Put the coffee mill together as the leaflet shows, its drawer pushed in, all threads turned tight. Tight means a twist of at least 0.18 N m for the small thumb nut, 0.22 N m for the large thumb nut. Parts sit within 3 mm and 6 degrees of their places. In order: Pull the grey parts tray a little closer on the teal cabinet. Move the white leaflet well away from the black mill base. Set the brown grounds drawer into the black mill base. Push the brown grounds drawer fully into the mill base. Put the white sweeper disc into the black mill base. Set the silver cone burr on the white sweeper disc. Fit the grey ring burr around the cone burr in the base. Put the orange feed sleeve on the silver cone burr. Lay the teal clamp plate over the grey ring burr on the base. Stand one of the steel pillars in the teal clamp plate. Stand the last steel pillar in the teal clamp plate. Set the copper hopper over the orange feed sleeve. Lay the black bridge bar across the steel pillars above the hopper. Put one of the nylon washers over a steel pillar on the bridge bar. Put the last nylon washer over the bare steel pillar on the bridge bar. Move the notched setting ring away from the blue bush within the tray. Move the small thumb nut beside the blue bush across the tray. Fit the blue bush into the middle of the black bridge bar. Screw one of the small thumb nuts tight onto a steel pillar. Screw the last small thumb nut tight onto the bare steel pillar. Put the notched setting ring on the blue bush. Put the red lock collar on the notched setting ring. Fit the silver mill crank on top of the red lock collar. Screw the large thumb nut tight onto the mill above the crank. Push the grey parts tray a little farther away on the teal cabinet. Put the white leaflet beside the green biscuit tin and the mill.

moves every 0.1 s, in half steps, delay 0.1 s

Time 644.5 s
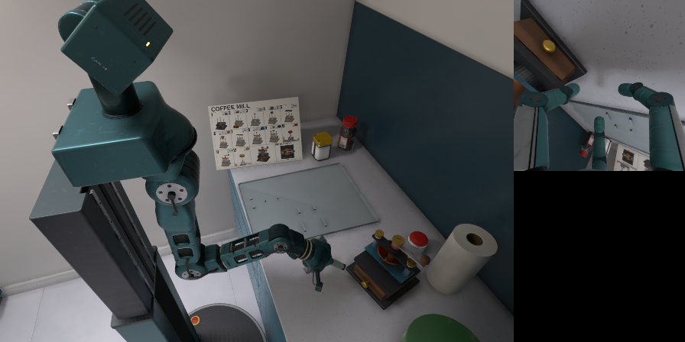C543 R552726384543584533420519557073t500454653i539522653m461522653e450696365

R429502573484474511500
R429500575484472509500
R427500577484472509500
R427502577482474511500
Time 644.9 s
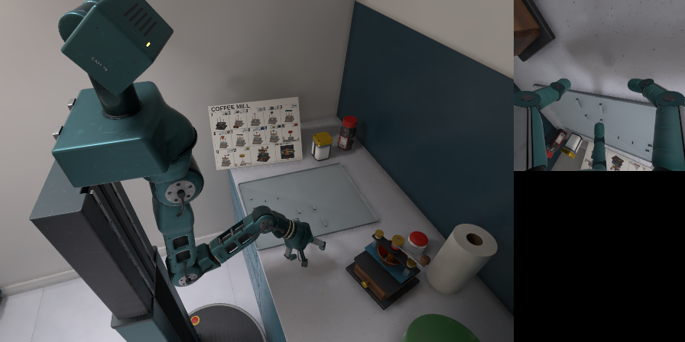C543 R536726400531590529409519537098t500442653i550529653m450529653e445695361

R429504577484474511500
R429504577484474511500
R429502577484474511500
R429502579484474511500
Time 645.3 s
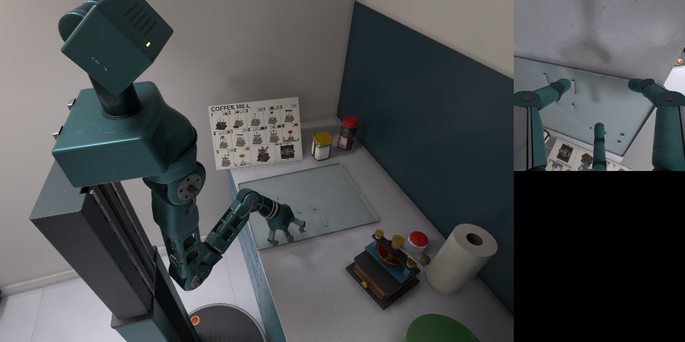C543 R519726416520595522403517517098t500442653i550529653m450529653e449696358

R427504577482474513500
R427504577482474513500
R427506579484474513500
R427506579484472511500
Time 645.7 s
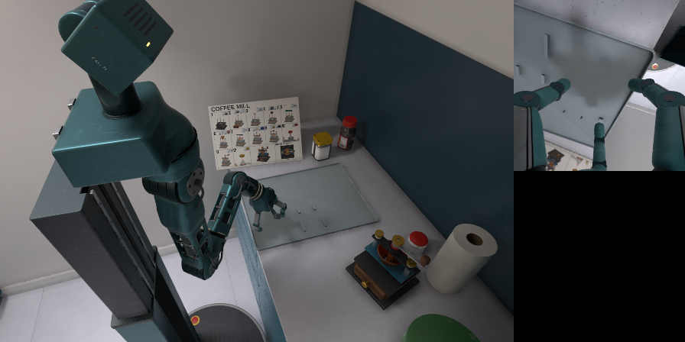C543 R503727432510599512401510496098t500442653i550529653m450529653e457696366

R431508575484474511500
R444512560486478511500
R460514542488484508500
R479508523494492504500
